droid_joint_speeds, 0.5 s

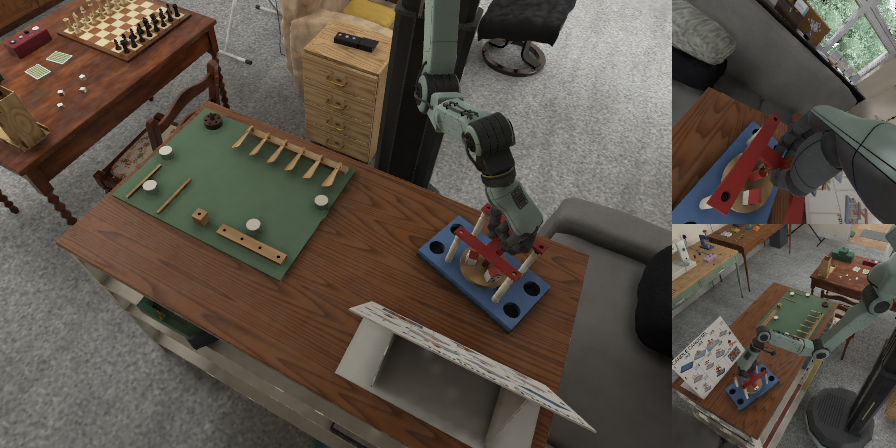R joints -27 27 95 19 -90 -34, 595 356 1046, 6 -3 -100, 41 91 0, 19, tips 19 34 149, 30 73 149, 8 72 149, -13 52 68. Torso joints 759. Base. Camera 1226 194 1851, -53 -20 -82, -38 92 2

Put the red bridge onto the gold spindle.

[0.00, -0.02, -0.03, 0.00, 0.04, -0.01, 0.96, 0.000, 0.000, 0.000, 0.000, 0.000, 0.000, 0.000, 0.000, 0.000, 0.000, 0.000, 0.000, 0.000, 0.000, 0.000, 0.000]
